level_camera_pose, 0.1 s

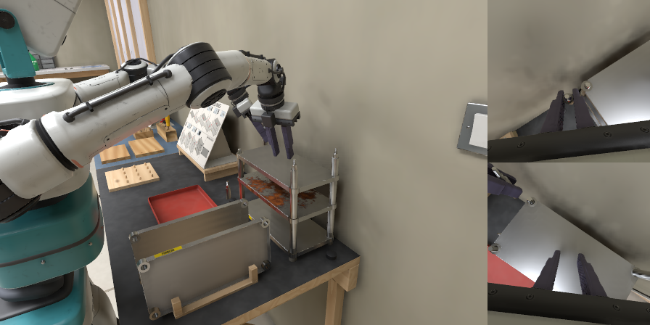R 104 318 832, 20 94 27, 81 0 -58, 37. L 67 331 1032, 51 86 3, 6 0 -100, 18. Base. Camera 582, -2 38 92, 100 5 0
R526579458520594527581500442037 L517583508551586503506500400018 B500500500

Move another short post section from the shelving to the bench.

R526576455516595526588498453037 L512595510551586503506500400000
